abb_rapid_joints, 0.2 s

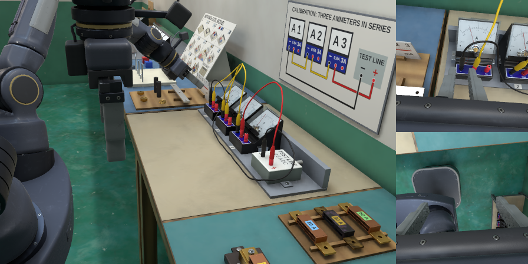R joints 6 -20 10 109 -17 92 3, 259 -281 283, 0 0 -100, 0 -100 0, 110. L joints 38 26 13 95 23 9 -58, 595 437 117, 75 1 -66, 1 -100 -1, 20. Torso joints 444. Base. Camera 234 -734 479, 27 87 -40, 96 -28 3
T_ROB_R: MoveAbsJ [5.6,-19.7,9.9,109.2,-16.7,91.5,3.4], vmax, fine, tool0;
T_ROB_R: g_MoveTo 110.0;
T_ROB_L: MoveAbsJ [37.8,26.3,13.0,94.9,22.5,8.8,-58.5], vmax, fine, tool0;
T_ROB_L: g_MoveTo 19.6;
Set_torso [444.4];
Set_base [0.0,0.0,0.0];

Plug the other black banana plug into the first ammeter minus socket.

T_ROB_R: MoveAbsJ [5.6,-19.7,9.8,109.2,-16.7,91.5,3.4], vmax, fine, tool0;
T_ROB_L: MoveAbsJ [38.9,18.5,13.0,98.5,22.5,13.4,-57.5], vmax, fine, tool0;
T_ROB_L: g_MoveTo 59.6;
Set_base [-0.1,-0.1,0.0];
